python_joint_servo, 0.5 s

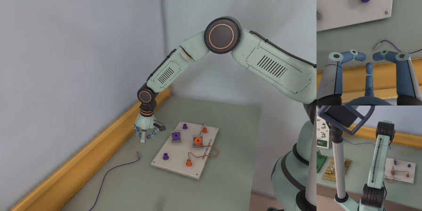R joints -29 44 84 -7 34 -42, 537 313 882, 19 10 -98, 24 96 15, 19, tips 0 -17 132, 15 9 133, -16 9 133. Torso joints 283. Base. Camera -137 689 1460, 72 -51 -47, -62 -78 -10
arm.servo_j([-0.513, 0.763, 1.461, -0.114, 0.589, -0.726])
arm.gripper.move(0.019)
arm.move_thumb(0.000, -0.017, 0.132)
arm.move_index(0.015, 0.009, 0.133)
arm.move_middle(-0.016, 0.009, 0.133)
torso.move(0.283)
base.move(0.000, 0.000, 0.000)

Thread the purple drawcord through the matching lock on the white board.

arm.servo_j([-0.546, 0.874, 1.319, -0.099, 0.618, -0.596])
arm.move_middle(-0.015, 0.009, 0.132)
